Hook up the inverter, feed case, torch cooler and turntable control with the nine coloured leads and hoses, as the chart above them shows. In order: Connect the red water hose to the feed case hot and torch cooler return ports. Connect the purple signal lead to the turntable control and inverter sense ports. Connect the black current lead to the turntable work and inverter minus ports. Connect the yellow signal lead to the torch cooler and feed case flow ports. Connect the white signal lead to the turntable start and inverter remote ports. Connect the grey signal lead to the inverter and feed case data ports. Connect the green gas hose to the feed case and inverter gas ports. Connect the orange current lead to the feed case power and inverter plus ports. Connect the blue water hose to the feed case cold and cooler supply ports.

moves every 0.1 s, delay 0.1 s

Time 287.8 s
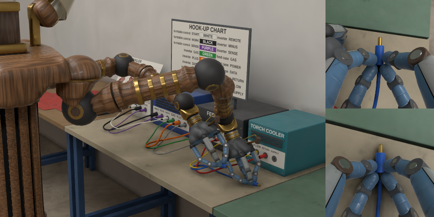C516 R587701708536588470407533485012t500481679i520501681m505512674r489495675e535579647 L554679697547575453488453413014t500520679i518499677m505486676r490504673e452601805

Rt500499499i504498499m494485490r515506490
Ri507497500
Rt500501498i505497499m493487491r513507491
Rt500502499i500498498m492488492r512508492
Rt500501500i496501498
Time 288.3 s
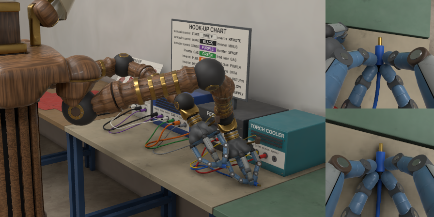C516 R587702708536588470407533485011t500479678i526498680m506510673r491494673e535579647 L554679698547575453488453413014t500520679i518499677m505486676r490503673e452601805

Rt500501501i495502500
hold
hold
Rt500501500i495502499
Rt500502499i493502498
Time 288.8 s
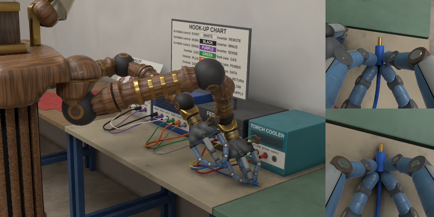C516 R587701708536588470407533485011t500480679i522499680m506510673r491494673e535579647 L554679697547575453488453413014t500520679i518499677m505486676r490503673e452601805

Rt500503499i491503498
R499498500t500503498i490502496 L498498500
R499491501t500503498i490500495e502507497 L497492500501499500500
R498483502t500503498i490498494e502508490 L497486499
R498473502e500503488 L496478498
